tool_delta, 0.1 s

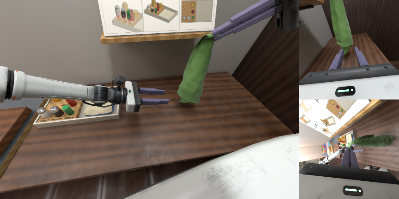R 191 106 339, -77 60 20, 57 80 -18, 2. L 62 352 326, 94 26 20, 21 0 -98, 46. Base. Head -19 49. Camera 1303, 0 75 66, 100 0 0

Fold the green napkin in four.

R500499500500500500498 L506483507490501502500 B500500500 E501500
